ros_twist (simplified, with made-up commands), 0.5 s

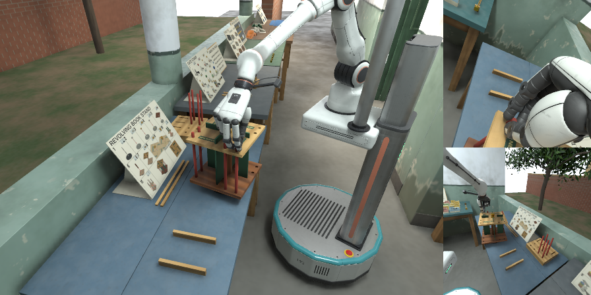R 224 635 287, -5 2 -100, -12 99 2, 0, tips 22 56 176, 34 77 178, 9 75 177, -14 60 80, -31 60 72. Base. Camera -262 1303 816, 54 -64 -55, -77 -63 -1

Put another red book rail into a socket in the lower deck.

twist: {linear: {x: -0.018, y: -0.026, z: 0.000}, angular: {x: 0.00, y: 0.00, z: 0.00}}
gripper: {position: 0.000}
thumb: {thumb_x: 0.000, thumb_y: 0.000, thumb_z: 0.000}
index: {index_x: 0.000, index_y: 0.000, index_z: 0.000}
middle: {middle_x: 0.000, middle_y: 0.000, middle_z: 0.000}
ring: {ring_x: 0.000, ring_y: 0.000, ring_z: 0.000}
little: {little_x: 0.000, little_y: 0.000, little_z: 0.000}
cmd_vel: {linear: {x: 0.000, y: 0.000}, angular: {z: 0.000}}
